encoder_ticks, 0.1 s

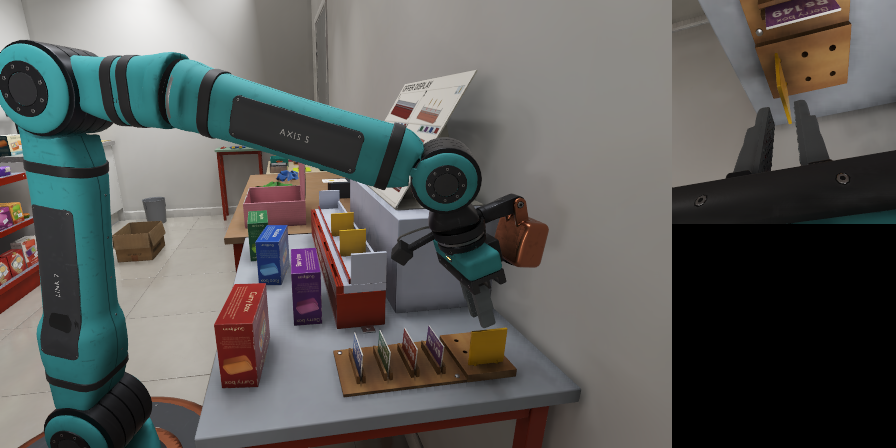R joints 5 2 105 7 55 -21, 737 -33 105, 32 7 -94, -22 98 0, 20. Camera 563 -544 399, -8 95 -29, 100 7 -2
2101,2071,3239,2128,2672,1814,20

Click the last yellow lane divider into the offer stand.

2098,2090,3255,2129,2637,1813,20
